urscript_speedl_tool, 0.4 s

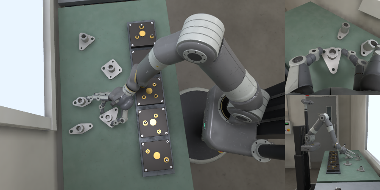R -158 1035 115, -56 62 -55, -70 0 71, 58, tips 0 -43 176, 30 125 157, 0 39 178, -30 125 157. Camera 1095, 1 98 21, 100 -1 0

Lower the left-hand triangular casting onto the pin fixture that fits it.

speedl(in_tool([-0.029, 0.000, 0.023, 0.00, 0.00, 0.00]), a=5)
rq_move(214)
set_thumb([0.000, 0.033, 0.000])
set_index([0.000, 0.000, 0.000])
set_middle([0.000, -0.030, 0.000])
set_ring([0.000, 0.000, 0.000])
